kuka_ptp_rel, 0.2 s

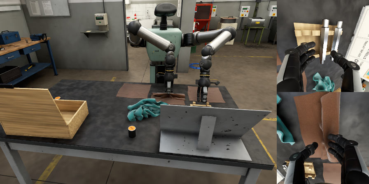R joints 118 2 -120 101 -58 15 13, 505 28 61, 13 0 -99, -99 10 -13, 28, tips 0 -23 145, 23 23 147, 0 23 146, -23 22 147. L joints 113 41 -121 99 -54 -6 -39, 665 235 79, 44 -5 -89, 89 -9 45, 42, tips 0 31 145, 23 -29 147, 0 -29 147, -23 -29 146. Torso joints 690. Base. Camera 1679 -106 666, -88 -7 -46, -6 100 -3

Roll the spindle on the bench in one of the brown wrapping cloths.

R: PTP_REL {A1 0.10, A2 -0.38, A3 -1.37, A4 -2.73, A5 1.19, A6 3.26, A7 -2.00}
R: GRIP(23.1)
R: SET_thumb({thumb_x 0.0, thumb_y -0.1, thumb_z 1.4})
R: SET_index({index_x 0.0, index_y -1.5, index_z 0.0})
R: SET_middle({middle_x 0.0, middle_y -1.1, middle_z 0.0})
R: SET_ring({ring_x 0.0, ring_y -1.8, ring_z 0.0})
L: PTP_REL {A1 0.10, A2 0.04, A3 0.03, A4 0.06, A5 -0.08, A6 0.05, A7 0.02}
L: GRIP(41.7)
SET_torso({t1 -0.8})
